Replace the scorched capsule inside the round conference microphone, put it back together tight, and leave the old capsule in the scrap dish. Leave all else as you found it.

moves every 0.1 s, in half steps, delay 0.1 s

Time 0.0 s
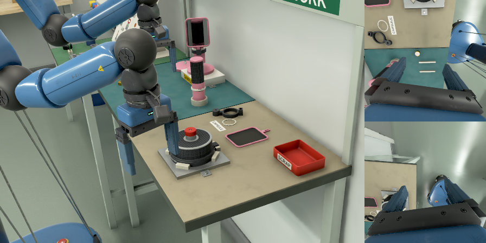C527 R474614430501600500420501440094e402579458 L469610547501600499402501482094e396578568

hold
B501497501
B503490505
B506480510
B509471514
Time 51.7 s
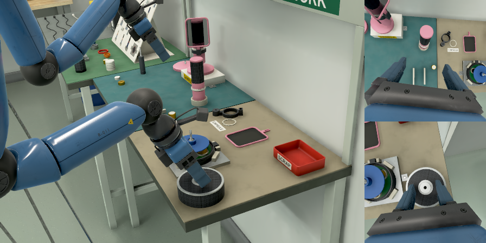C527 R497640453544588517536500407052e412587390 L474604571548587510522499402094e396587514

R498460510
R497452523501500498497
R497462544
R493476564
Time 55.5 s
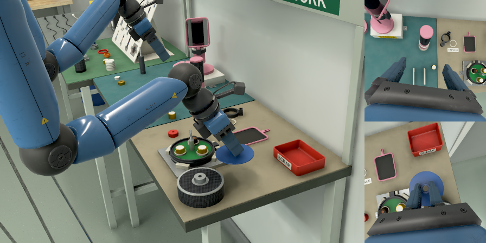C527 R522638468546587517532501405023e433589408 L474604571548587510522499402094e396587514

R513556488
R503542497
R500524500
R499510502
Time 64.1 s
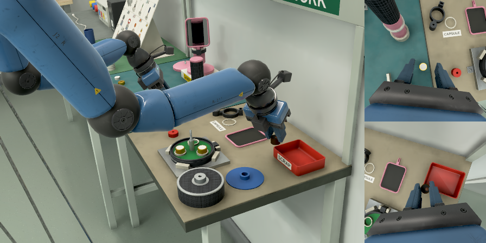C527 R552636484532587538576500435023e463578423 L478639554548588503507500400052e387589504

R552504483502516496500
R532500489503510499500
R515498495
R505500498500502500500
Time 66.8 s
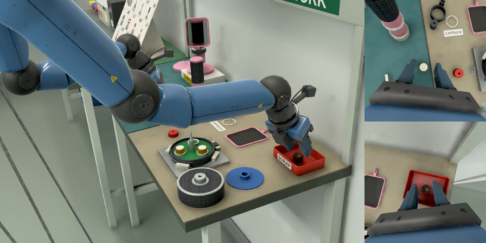C527 R560641480537586536573497431038e469575423 L478643555549587504507500400049e387589503

R487454495478452480500 L499532502
R483478493466430471500 L497522501500500500460
R479494494462420467500 L498512499
R479500494460416466503 L500504500
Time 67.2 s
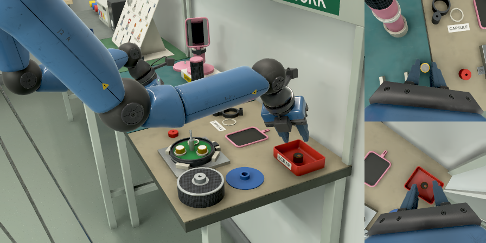C527 R557634478538586534592469476038e464578422 L478648555549587503507500400023e387589504

R480504492460416466500
R480506492460416466500
R480506492457416467500
R480504492457416467504
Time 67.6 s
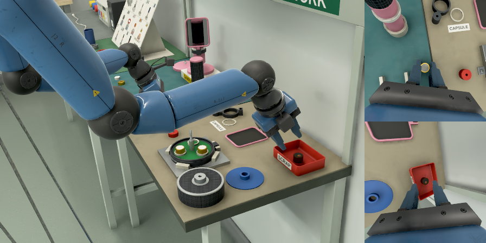C527 R553635477539587532579451538038e460580420 L478648555549587503507500400023e387589504

R480504492459414468500
R480504492456414469500
R480504492456416469500
R479504494456416471500
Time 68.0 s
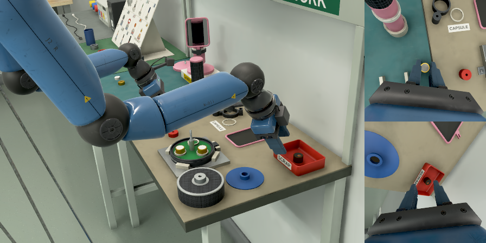C527 R547636474541587529515463592042e454583418 L478648555549587503507500400023e387589504

R479504494456414471500
R481502492457414472503
R480504492455416473500
R480504492455416473504
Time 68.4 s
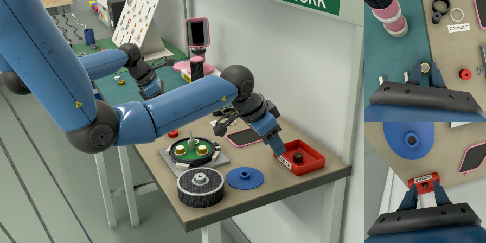C527 R543636473542587526456494590042e451584417 L478648555549587503507500400023e387589504

R480504492454414475500
R480504492454414475503
R480504492454416475500
R480504492454416475500
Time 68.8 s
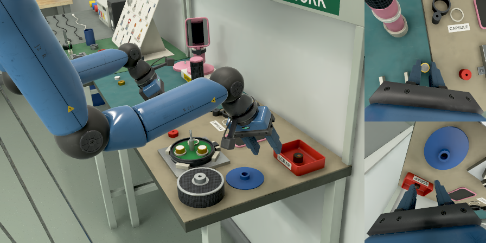C527 R538637471543587523412535531047e445586414 L478648555549587503507500400023e387589504

R481504492453414477500
R480504492453414478500
R479502494453416478500
R479504494453416478503
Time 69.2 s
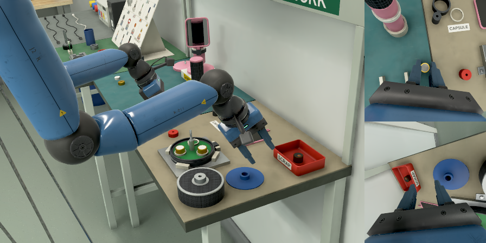C527 R534638469544587521419548466047e442587413 L478648555549587503507500400023e387589504

R481504492453414478500
R480504492452414480500
R480504492452416480500
R480504492454416481500
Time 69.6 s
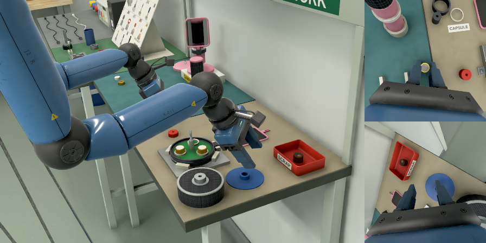C527 R529639467546587518469534412050e438588411 L478648555549587503507500400023e387589504

R481504492457424484500
R487502495462438487500
R489502495473454491500
R493502497483470495500
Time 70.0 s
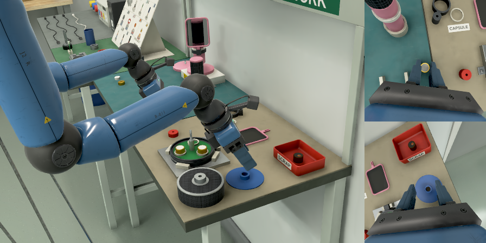C527 R526640466547587515522505403050e435588409 L478648555549587503507500400023e387589504

R498500499493486497500
hold
hold
L499488497
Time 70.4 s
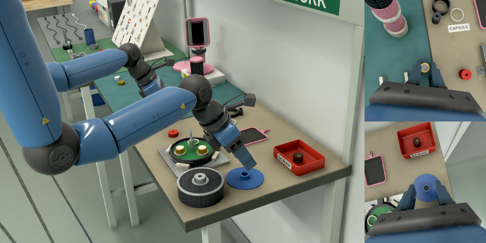C527 R525640465547587515532500405050e434588408 L478648555549587503507500400023e387589504

L500474496502502501500
L504464484501510503500
L508462471500518504500
L511472461501524507500
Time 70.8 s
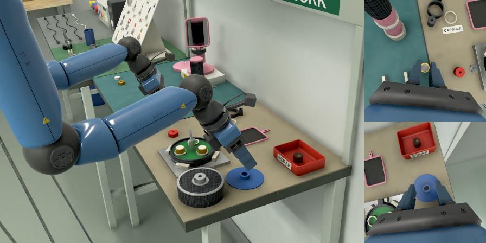C527 R525640465547587515532500405050e434588408 L479642553548588501501501400023e387589503

L514482454501530507500
L514486450500532504500
L514488450500532504500
L514488450500532504500
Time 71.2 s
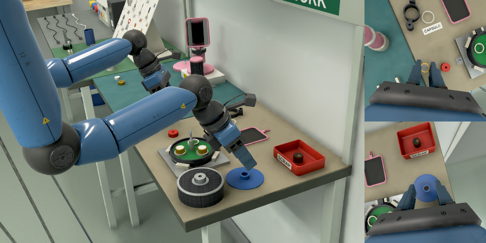C527 R525640465547587515531500405050e434588408 L482638542543590492479502402023e389589504

L514486450500532504500
L514486450498532504500
L514486450498532504500
L514488450497532501500
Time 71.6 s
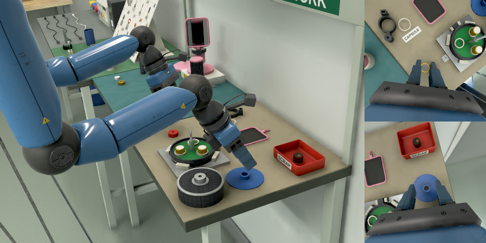C527 R525640465547587515531500405050e434588408 L485635530536591481452501412023e393589506

L513488447497534501500
L512486449498534499500
L514486450496532498500
L514486450494532498500
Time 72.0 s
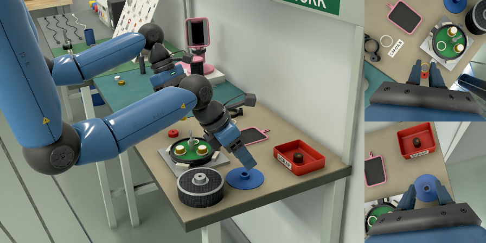C527 R525640465547587515531500405050e434588408 L488633519531591473434500425023e396588506

L514486450495532496500
L514486450495532496500
L514486450495532496500
L513488453495528496500
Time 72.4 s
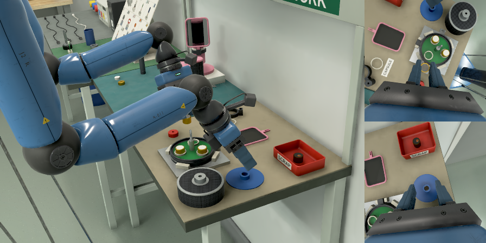C527 R525640465547587515531500405050e434588408 L492629507524589461415500447023e402587507

L510496459495524496500
L508520471495518496500
L504546484496512498500
L501548492
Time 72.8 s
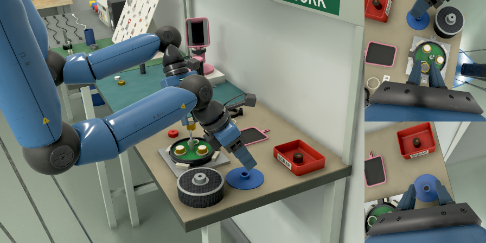C527 R525640465547587515531500405050e434588408 L493634500520587455409500460023e405587507

L501534498
L500516500
hold
L498500499
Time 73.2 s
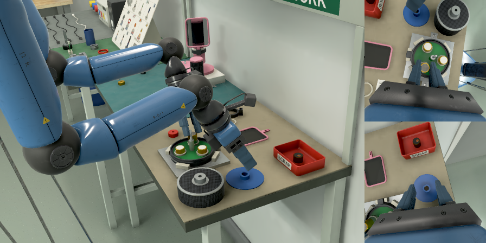C527 R525640465547587515531500405050e434588408 L494638500520587455408500460023e405587507

hold
hold
L500502500
L502506501
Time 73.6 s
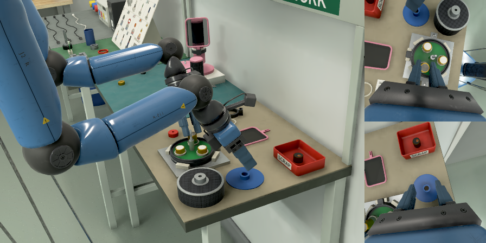C527 R525640465547587515531500405050e434588408 L494639499520587455408500460023e404587506

L502508501
L499510502
L499510502
L500510500
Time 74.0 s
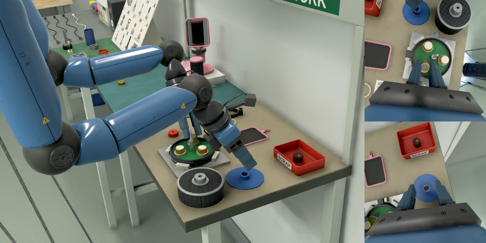C527 R525640465547587515531500405050e434588408 L494641500520587455408500460023e405587507

L500506500
hold
hold
R500510500 L498502499501500498510
R500520500500500500493
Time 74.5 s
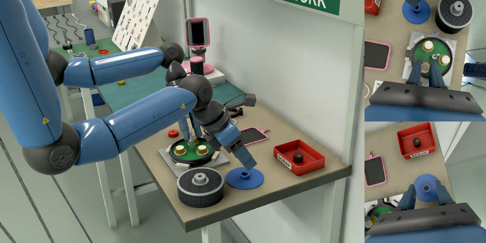C527 R525640465547587515532500405050e434588408 L494642500520587455408500460023e404587506

R498532499
R497540501500500500491
R497534501
R500522500500500500460 L500496500
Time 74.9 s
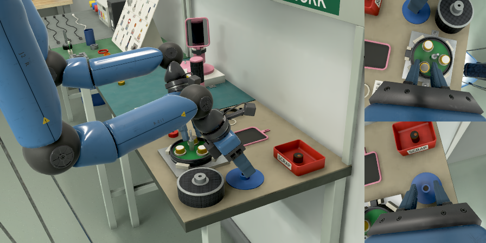C527 R525648465547587515532500405041e434588408 L494642500520587455408501460033e404587506

R500510500 L500484500
L499470502
L496456509501496503500
L492450520503488503506
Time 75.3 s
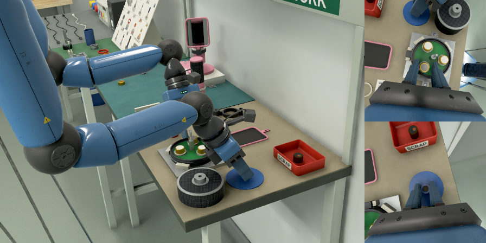C527 R525650465547587515532500405023e434588408 L493637500521587455409501459033e404587506

L483464543504474506500
L474484565507462509513
L464496583507452509500
R500502500 L460502594508444507516
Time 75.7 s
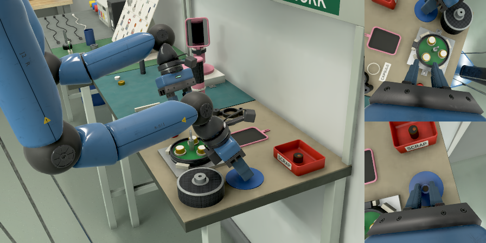C527 R525650465547587515532500405023e434588408 L490631509524590463418498443037e400588507

L457504599509440506500
L458502602507438503508
L458502602506438500500
L458502604505438498507
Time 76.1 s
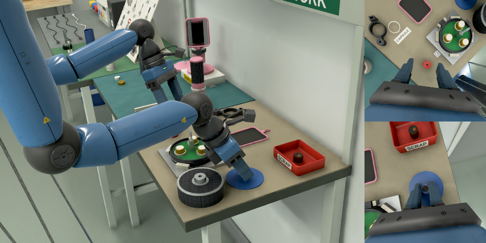C527 R525650465547587515532500405023e434588408 L480631531533592480451499413061e391589505

L458502604503438493500
L458500602502440490505
L463500591500446489500
L468500578500454489500
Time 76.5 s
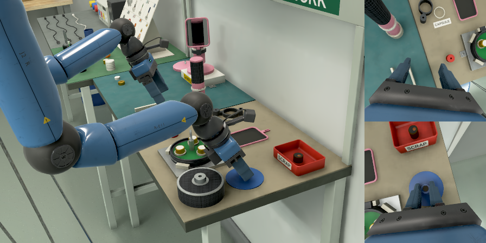C527 R525650465547587515532500405023e434588408 L470631556543590502502501400073e385589502

L477502557499466491500
L486500535500480496500
L493500517501490498500
L500500506501496498503
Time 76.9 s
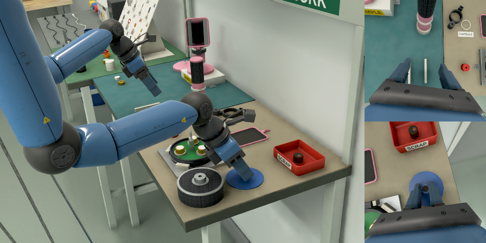C527 R525650465547587515532500405023e434588408 L465631567547588511523500403073e384589502

hold
hold
hold
hold
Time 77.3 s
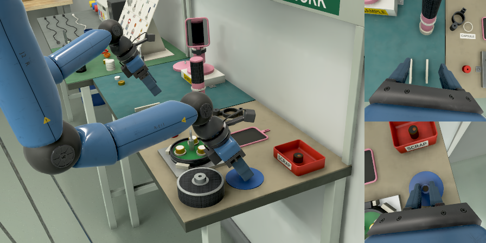C527 R525650465547587515532500405023e434588408 L465631567547587512525500403076e384589501

hold
hold
R500488500
R500470500
R497446503
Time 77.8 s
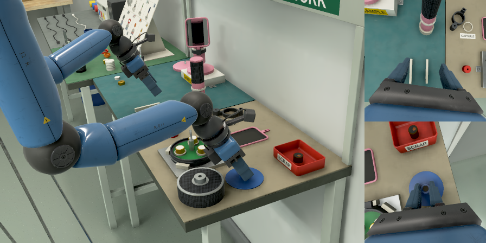C527 R525649465547587515532500405023e434588408 L465632567547587512525500403076e384589501

R491428507
R476418521500498500500
R460418535500496500500
R443432550
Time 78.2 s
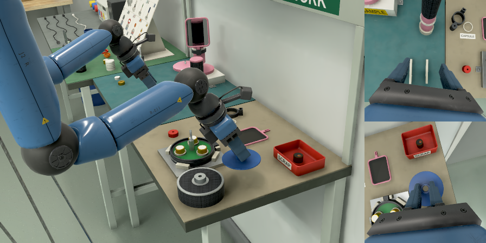C527 R522634468547587516532500405023e433589408 L465631567547587512525500403076e384589501

R433450559500496500500
R426474565500494500500
R425496567
R432512561500496500500
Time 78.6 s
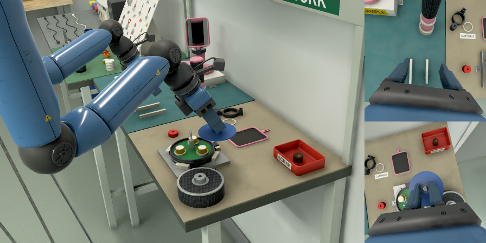C527 R505622482547587517535500406023e431589410 L465631567547587512525500403076e384589501

R443520550
R459516537
R473510524502498501500
R487506510
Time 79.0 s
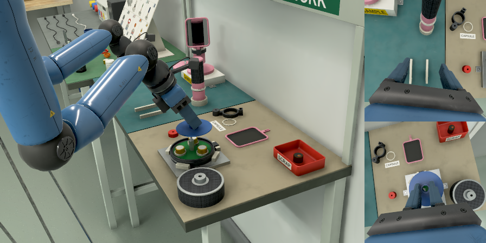C527 R495626491547587518537499407023e431588412 L465631567547587512525500403076e384589501

hold
R500500500
hold
hold
R500504500
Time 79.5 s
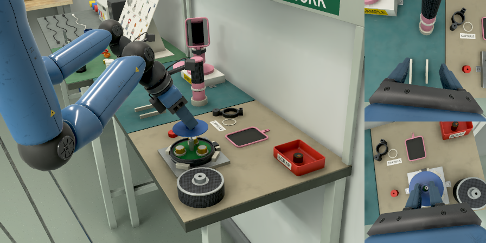C527 R493626493546587519537500407023e430588412 L465631567547587512525500403076e384589501

R500508500
R500510500
R500510500
R500512500
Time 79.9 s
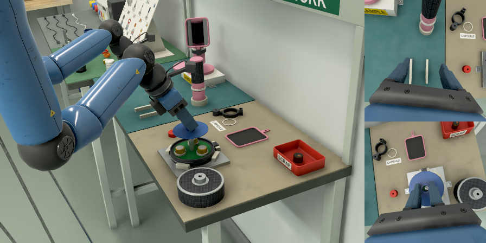C527 R493628493546587519537500407023e430588411 L465631567547587512525500403076e384589501

R500512500
R500514500
R500518500
R500528500
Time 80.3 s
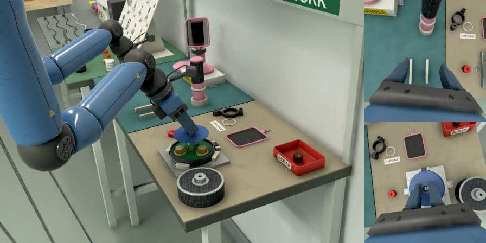C527 R493632493546587518537500407023e430588411 L465631567547587512525500403076e384589501

R500532500
R498528499
R498518499
R500508500
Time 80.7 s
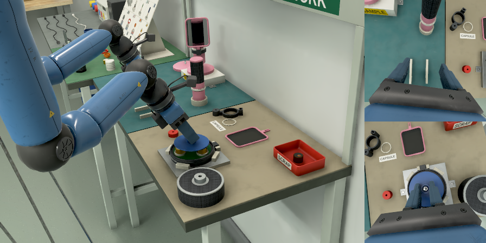C527 R493638493546587518537500407023e430588411 L465631567547587512525500403076e384589501

R500502500499500502528
hold
hold
hold
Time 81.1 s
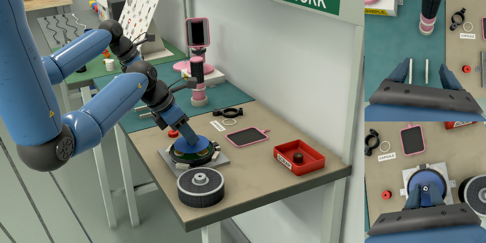C527 R493639493546587518537500407040e430588411 L465631567547587512525500403076e384589501

hold
hold
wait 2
R500488500
R501472498
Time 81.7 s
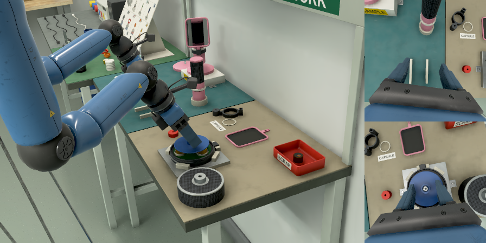C527 R493639493545587518537500407051e430588411 L465631567547587512525500403076e384589501

R500456494
R500446485
R504454465
R507474440
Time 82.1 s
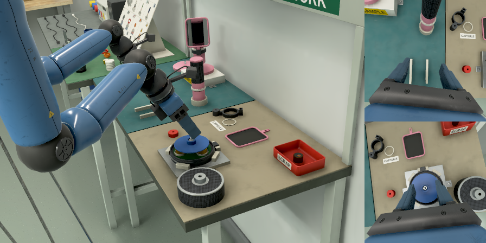C527 R493629491545587518537500407051e430589410 L465632567547587512525500403076e384589501

R508496423
R510510413
R511516409
R510516411
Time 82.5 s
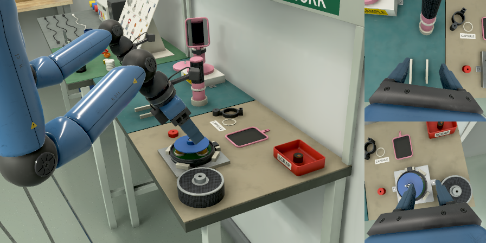C527 R495627475545587518537500407051e424589400 L465632567547587512525500403076e384589501

R507514419
R506512433497502501500
R506508453
R506504470
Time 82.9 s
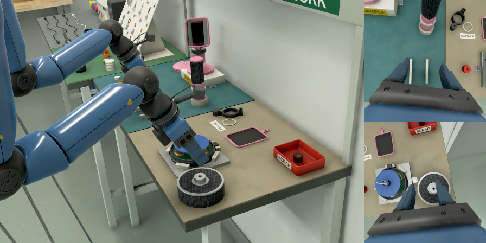C527 R497631457545588518537500407051e414588391 L465631567547587512525500403076e384589501

R502502486
hold
hold
R500510500500500500497
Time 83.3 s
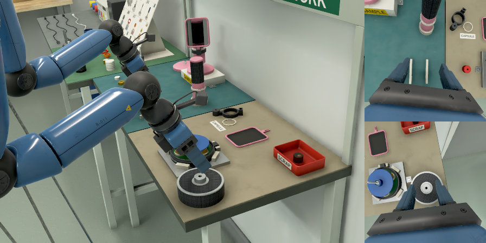C527 R498631453545588517537500407051e412587390 L465631567547587512525500403076e384589501

R500522500500500500492
R500532500
R499538502502500501490
R497534501
